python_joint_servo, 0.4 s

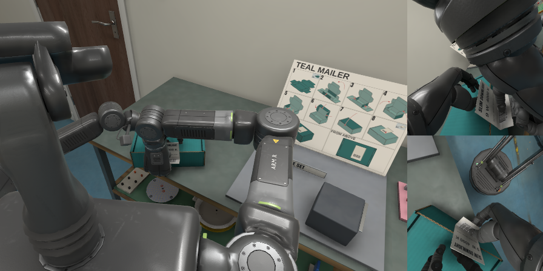R joints 99 16 -93 105 82 -86 -98, 461 0 854, 70 9 -71, -70 -9 -71, 0, tips 15 39 125, 24 52 126, 6 52 126, -10 40 66, -21 39 59. L joints 67 33 -59 102 77 -46 -11, 522 -22 893, 17 -39 -90, -35 83 -43, 14, tips 16 -32 124, 23 -61 125, 7 -61 125, -10 -40 66, -21 -39 59. Torso joints 205. Base. Camera -83 -154 1441, 76 5 -65, 8 -100 3
right.servo_j([1.721, 0.284, -1.628, 1.835, 1.433, -1.498, -1.713])
right.gripper.move(0.000)
right.move_thumb(0.015, 0.039, 0.125)
right.move_index(0.024, 0.052, 0.126)
right.move_middle(0.006, 0.052, 0.126)
right.move_ring(-0.010, 0.040, 0.066)
right.move_little(-0.021, 0.039, 0.059)
left.servo_j([1.168, 0.571, -1.023, 1.785, 1.344, -0.796, -0.199])
left.gripper.move(0.014)
left.move_thumb(0.016, -0.032, 0.124)
left.move_index(0.023, -0.061, 0.125)
left.move_middle(0.007, -0.061, 0.125)
left.move_ring(-0.010, -0.040, 0.066)
left.move_little(-0.021, -0.039, 0.059)
torso.move(0.205)
base.move(0.000, 0.000, 0.000)

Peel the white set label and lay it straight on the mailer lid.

right.servo_j([1.722, 0.285, -1.627, 1.838, 1.435, -1.499, -1.711])
right.move_thumb(0.017, 0.052, 0.119)
right.move_index(0.022, 0.046, 0.123)
right.move_middle(0.006, 0.047, 0.122)
right.move_ring(-0.010, 0.040, 0.062)
right.move_little(-0.021, 0.039, 0.056)
left.servo_j([1.155, 0.570, -1.031, 1.783, 1.339, -0.791, -0.200])
left.gripper.move(0.027)
left.move_thumb(0.019, -0.021, 0.126)
left.move_middle(0.006, -0.061, 0.125)
left.move_ring(-0.011, -0.040, 0.066)
